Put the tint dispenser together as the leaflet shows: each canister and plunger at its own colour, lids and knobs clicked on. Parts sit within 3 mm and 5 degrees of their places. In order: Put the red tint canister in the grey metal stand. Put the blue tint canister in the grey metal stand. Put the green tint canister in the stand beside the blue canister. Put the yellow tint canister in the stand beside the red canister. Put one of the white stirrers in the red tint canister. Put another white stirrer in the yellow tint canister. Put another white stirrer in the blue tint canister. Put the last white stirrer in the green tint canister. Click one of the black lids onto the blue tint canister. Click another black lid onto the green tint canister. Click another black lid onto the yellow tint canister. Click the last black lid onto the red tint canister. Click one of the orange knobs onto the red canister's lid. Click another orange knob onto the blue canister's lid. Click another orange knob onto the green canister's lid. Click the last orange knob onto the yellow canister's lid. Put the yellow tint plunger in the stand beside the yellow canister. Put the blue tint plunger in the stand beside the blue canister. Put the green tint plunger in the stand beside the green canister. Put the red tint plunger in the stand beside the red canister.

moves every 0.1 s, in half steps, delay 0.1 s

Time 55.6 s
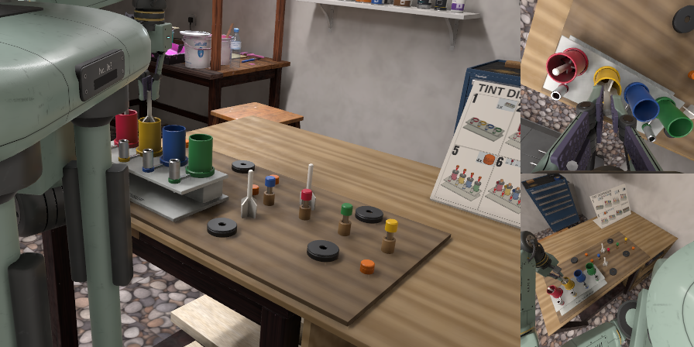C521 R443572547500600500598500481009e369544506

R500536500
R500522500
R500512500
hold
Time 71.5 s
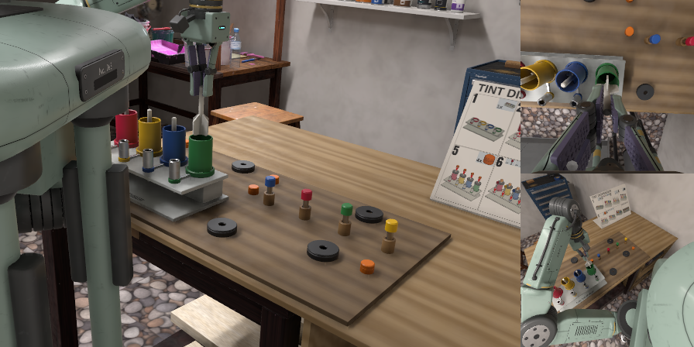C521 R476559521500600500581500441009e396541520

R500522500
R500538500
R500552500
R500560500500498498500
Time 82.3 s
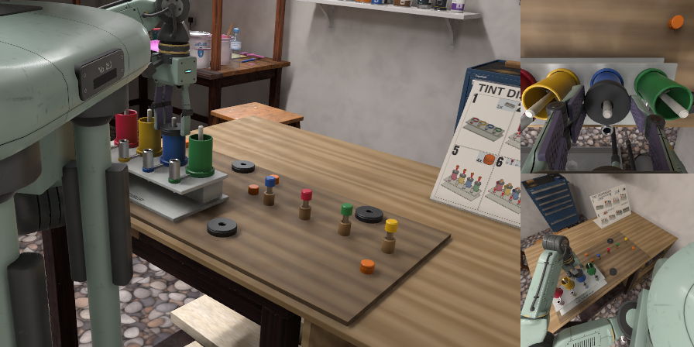C521 R459582532500600500578500437057e377557519

hold
hold
R500496500
R500482500e503484493
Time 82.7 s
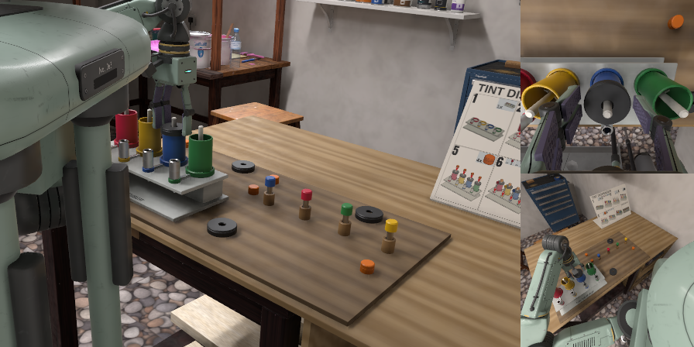C521 R459582532500600500578500437067e377557519

R501464496
R506446478
R512440459500500500511
R522456433
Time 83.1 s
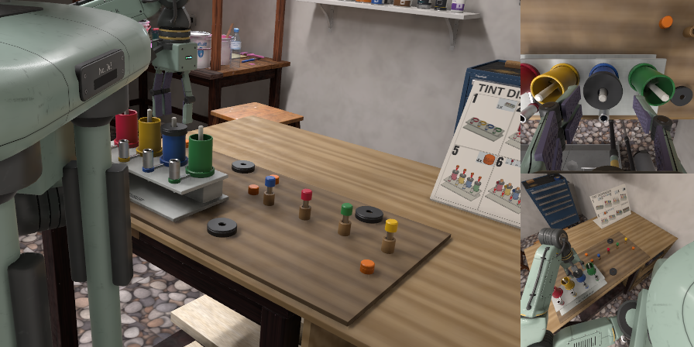C521 R460572528500600500578500437067e379550518

R530478411e518460486
R534502404e518464486
R539520405
R540536411e535494514
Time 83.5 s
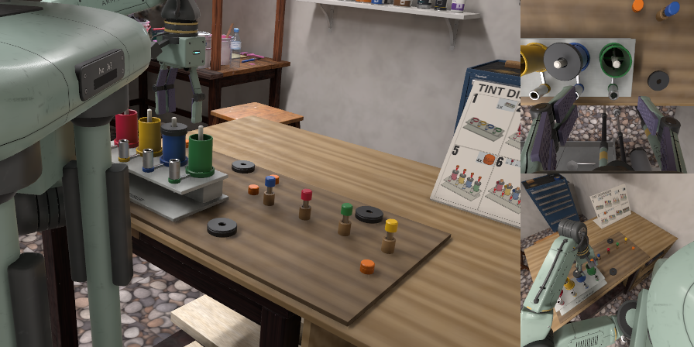C521 R468571508500600501578500437078e384543515

R541546417e549512533
R544558424e562530547
R548568434e567528542
R549576448e571536543
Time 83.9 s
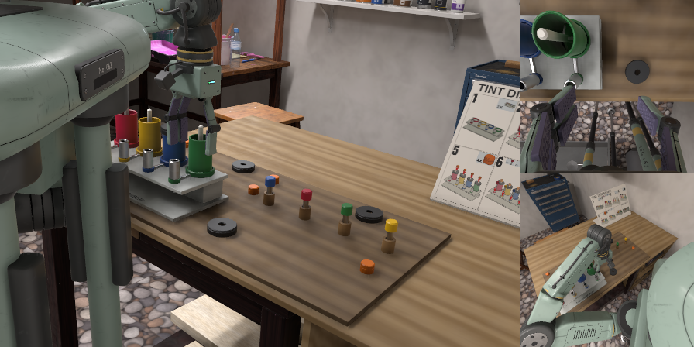C521 R477583492500600501578501437078e396546523

R549584456e568532538
R547586471e556522524
R542582486e552534525
R532566496e546552530
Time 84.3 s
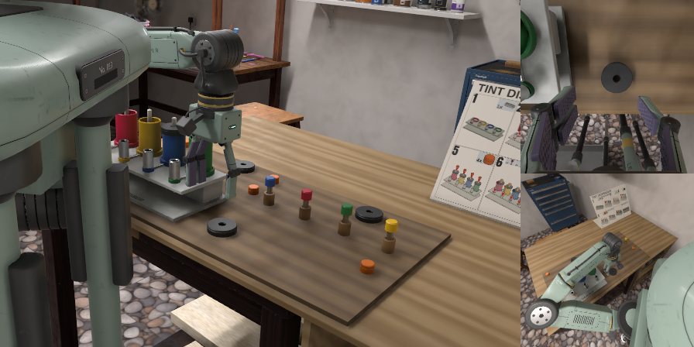C521 R487601485499600500578501437078e410552529

R522546500e530542521
R512526500
hold
hold
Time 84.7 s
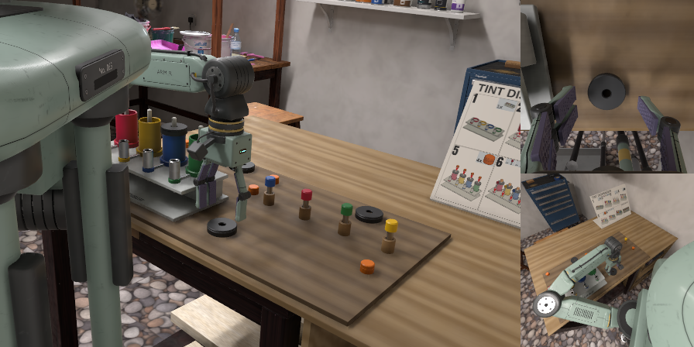C521 R490607485500600500578500437078e414558532

hold
R500510500
R500522500
R500530500
R500532500
